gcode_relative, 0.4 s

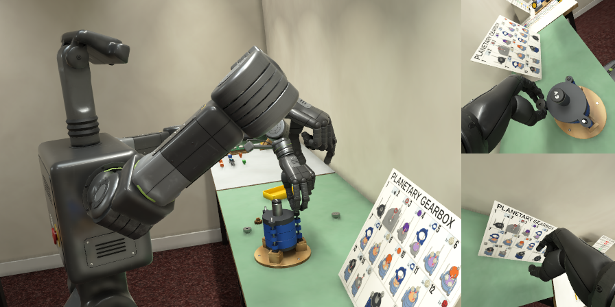R 416 -241 352, 0 0 -100, 70 -71 0, 21, tips 15 22 124, 15 72 126, 6 44 74, -10 40 66, -22 39 59. L 530 34 140, -1 0 -100, 8 100 0, 19, tips 16 -27 124, 24 -62 125, 6 -61 126, -10 -41 57, -22 -41 52. Base. Camera -137 -1047 628, 40 88 -24, 89 -44 -12

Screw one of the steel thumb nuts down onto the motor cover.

T1 G91 G1 X0.1 Y-1.0 Z-0.2 A0.0 B0.0 C0.0 S21.4
T2 G91 G1 X-0.6 Y-1.1 Z0.5 A-0.3 B0.0 C-27.7 S4.2
T2 M100 (ring) -0.9 -1.4 -0.3
T2 M100 (little) -0.4 -1.2 -0.1
